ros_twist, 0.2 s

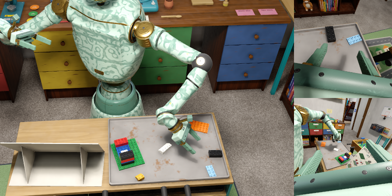R 416 -114 475, -7 99 -11, 91 11 39, 110. L 316 632 103, -9 75 -65, 99 12 0, 74. Base. Camera 1378 903 1490, -63 -31 -71, -47 88 2

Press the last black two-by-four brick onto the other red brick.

right_twist: {linear: {x: 0.000, y: 0.000, z: 0.000}, angular: {x: 0.00, y: 0.00, z: 0.00}}
right_gripper: {position: 0.110}
left_twist: {linear: {x: -0.123, y: 0.179, z: -0.044}, angular: {x: -0.01, y: 0.01, z: 0.60}}
left_gripper: {position: 0.075}
cmd_vel: {linear: {x: 0.000, y: 0.000}, angular: {z: 0.00}}
